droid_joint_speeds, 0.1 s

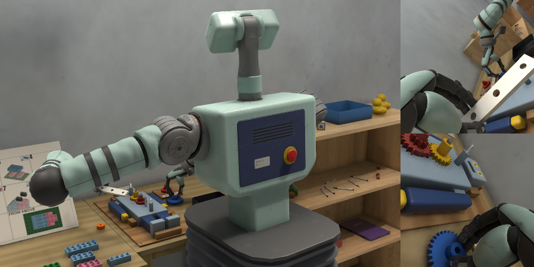R joints 47 33 -58 96 50 -68 57, 499 -44 38, 3 2 -100, 86 51 3, 16, tips 12 24 104, 19 54 105, 6 53 104. L joints 13 77 -22 110 139 -46 -54, 417 272 162, 19 -37 -91, -41 81 -42, 17, tips 13 -25 104, 20 -54 105, 6 -54 105. Torso joints 303. Base. Camera -1023 862 754, 80 -54 -27, -56 -83 -2

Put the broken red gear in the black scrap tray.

[-0.01, 0.06, 0.12, 0.32, -0.11, -0.11, 0.18, 0.74, 0.000, 0.000, 0.000, 0.000, 0.000, 0.000, 0.000, 0.000, 0.000, 0.00, 0.00, 0.00, 0.00, 0.00, 0.00, 0.00, 0.97, 0.000, 0.000, 0.000, 0.000, 0.000, 0.000, 0.000, 0.000, 0.000, 0.000, 0.000, 0.000, 0.00]
